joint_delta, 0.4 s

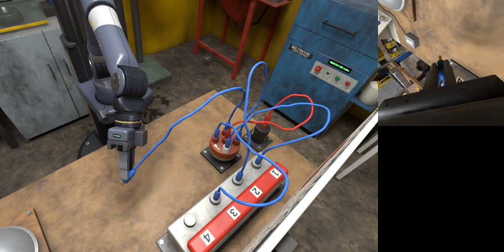R joints 14 27 80 -28 41 -35, 599 -206 165, 46 -43 -78, -43 66 -62, 14. Torso joints 391. Base. Camera 886 -295 661, -47 48 -74, 66 75 7

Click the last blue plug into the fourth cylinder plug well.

R517561389734499401486 B500500500
